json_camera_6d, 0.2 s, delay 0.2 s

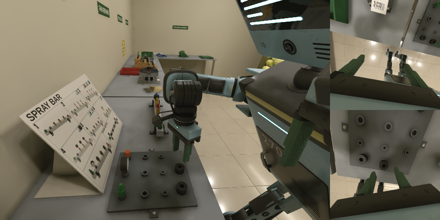R 53 142 544, -4 90 44, -50 -39 77, 50. L 187 95 182, -3 91 42, -10 -42 90, 110. Base. Camera 1303, 4 -91 -42
{"right": {"position": [0.053, 0.142, 0.544], "rotation": [-0.867, 0.189, -0.462, -0.498, -0.394, 0.773], "gripper": 0.050}, "left": {"position": [0.187, 0.095, 0.182], "rotation": [-0.994, 0.011, -0.105, -0.100, -0.420, 0.902], "gripper": 0.110}, "base": [0.000, 0.000, 0.000]}

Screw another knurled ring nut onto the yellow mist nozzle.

{"right": {"position": [0.052, 0.169, 0.554], "rotation": [-0.853, 0.195, -0.484, -0.520, -0.383, 0.763], "gripper": 0.050}, "left": {"position": [0.187, 0.094, 0.183], "rotation": [-0.994, 0.011, -0.105, -0.100, -0.421, 0.902], "gripper": 0.110}, "base": [0.000, 0.000, 0.000]}
